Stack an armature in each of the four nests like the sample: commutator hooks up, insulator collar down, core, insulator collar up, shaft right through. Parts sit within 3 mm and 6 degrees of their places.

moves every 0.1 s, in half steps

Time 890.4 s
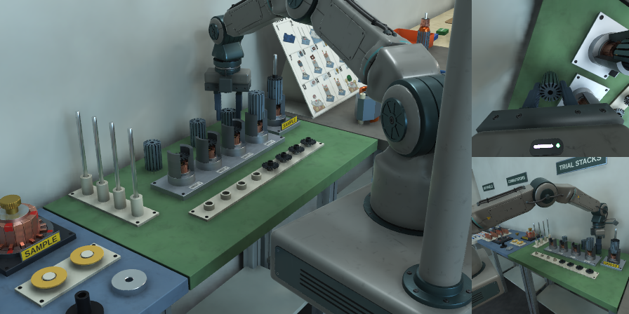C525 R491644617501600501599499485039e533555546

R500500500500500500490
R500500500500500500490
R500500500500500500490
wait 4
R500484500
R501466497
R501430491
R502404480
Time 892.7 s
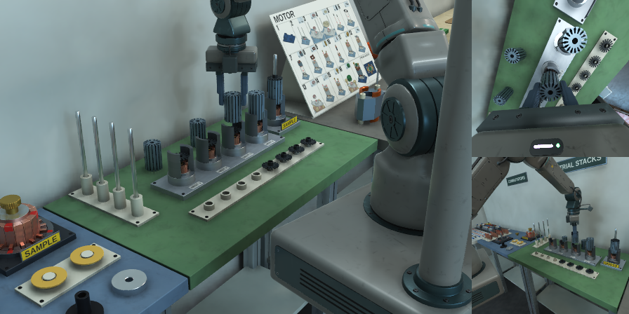C525 R493621582501600501599499487039e542515525

hold
hold
R500504500
R498510501
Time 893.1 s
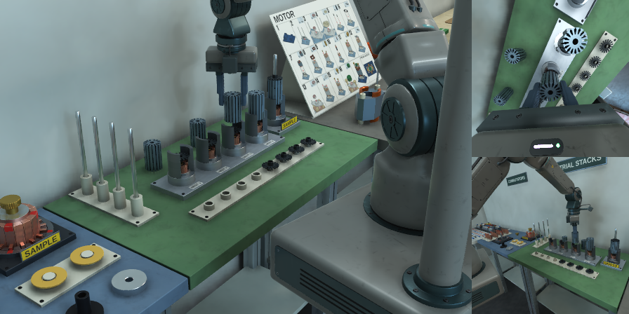C525 R493621582501600501599499487039e542516525

R500520500
R500522500
R501522497
R499514498
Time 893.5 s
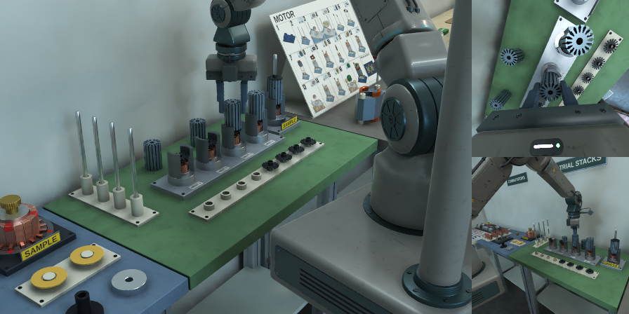C525 R493626582501600501599499487039e541518527

R500506500
hold
hold
hold
R502500499500500500515
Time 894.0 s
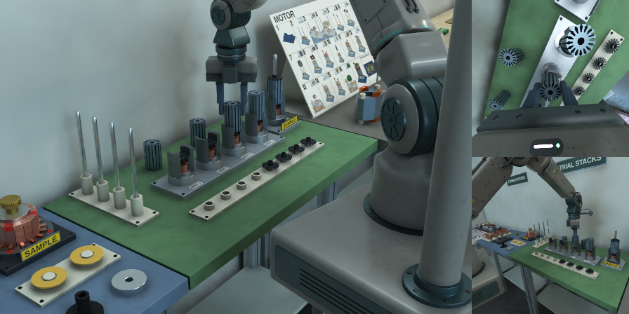C525 R493627582501600501599499487039e541518528

hold
hold
hold
R499492498
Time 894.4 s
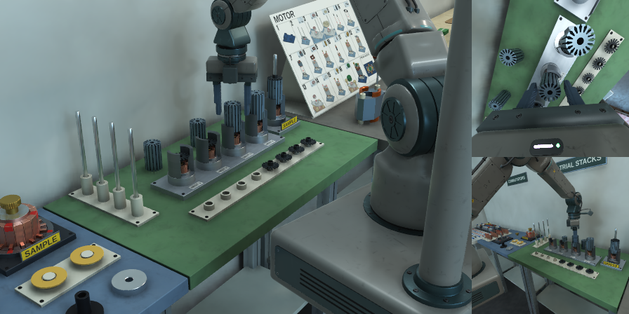C525 R493627582501600501599499487054e541518528

R499478498
R496456502500498500500
R491434508500492500500e513484490
R473442522500484500500
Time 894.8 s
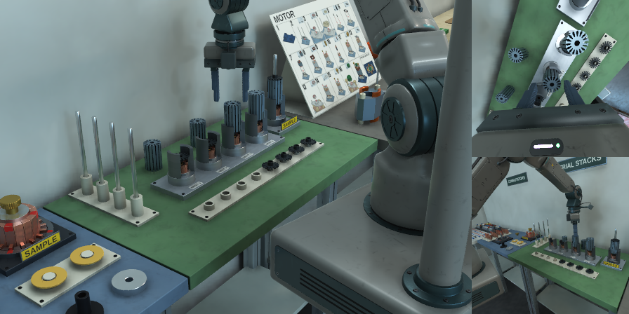C525 R491617583501600501600499491054e542515525

R450476541500478500500
R429520554497474499500
R424552561499472498500
R430570556500470500500
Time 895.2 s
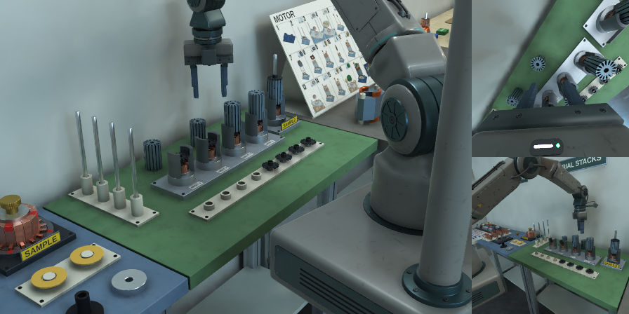C525 R478621594502600500600499509054e535528533

R443578544501472502500
R460572530501478502500
R481552517503486501500
R494530507
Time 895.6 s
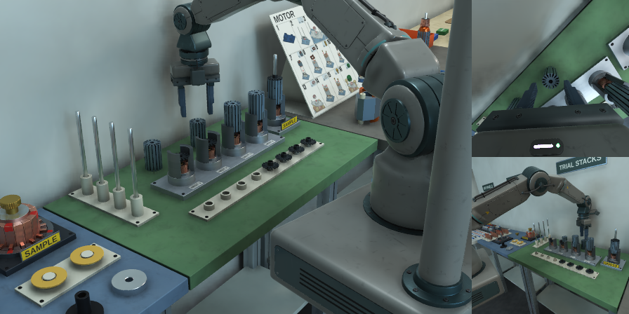C525 R471634600501600500597499523054e527544539

hold
R500504500500500500500
hold
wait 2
R500508500
